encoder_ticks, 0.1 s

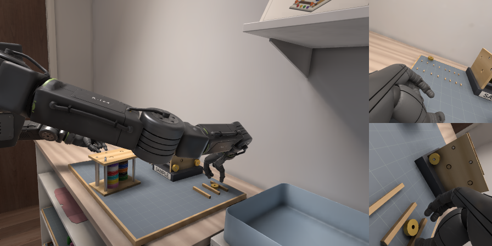R joints 66 37 -65 47 108 -67 -100, 647 -276 61, 31 0 -95, 0 100 -1, 35, tips 13 16 104, 20 63 105, 5 63 106, -8 34 56, -17 33 50. L joints -13 49 -23 134 3 -37 108, 425 138 84, 36 -78 -51, -90 -43 1, 15, tips 13 -20 104, 13 -59 105, 6 -37 62, -8 -33 55, -18 -33 49. Torso joints 691. Base. Camera 19 -768 401, 67 71 -20, 73 -68 6
2799,2474,1303,2579,3278,1289,908,35,13,16,104,20,63,105,5,63,106,-8,34,56,-17,33,50,1906,2601,1792,3575,2081,1624,3277,15,13,-20,104,13,-59,105,6,-37,62,-8,-33,55,-18,-33,49,691,0,0,2048

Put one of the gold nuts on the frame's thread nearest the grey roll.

2799,2476,1303,2585,3277,1290,912,35,13,16,105,20,63,106,5,64,106,-8,34,55,-17,33,50,1906,2601,1792,3575,2081,1624,3277,15,13,-21,104,12,-59,106,6,-37,62,-8,-34,55,-18,-33,49,691,0,0,2048
